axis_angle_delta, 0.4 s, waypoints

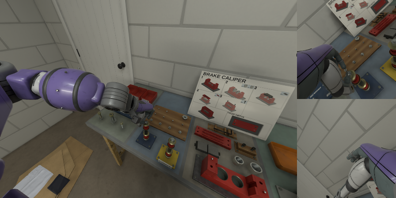R 459 -226 468, 37 92 -9, 91 -35 21, 96, tips 15 -12 123, 21 106 124, 4 106 125, -13 107 122. L 413 138 154, 0 0 -100, -92 38 0, 12, tips 18 -28 106, 17 -66 108, 7 -43 74, -10 -40 66. Base. Camera 141 28 524, 73 26 -63, 33 -94 0

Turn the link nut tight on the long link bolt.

right position: 0.0 0.0 0.0; rotation: -0.01 0.93 -0.37 0.1
left position: 0.9 2.3 4.5; gripper: 2.4; thumb: -0.2 0.8 0.1; index: -0.1 -0.8 0.0; middle: 0.0 0.0 0.0; ring: 0.0 0.0 0.0
base: 0.0 0.0 0.0
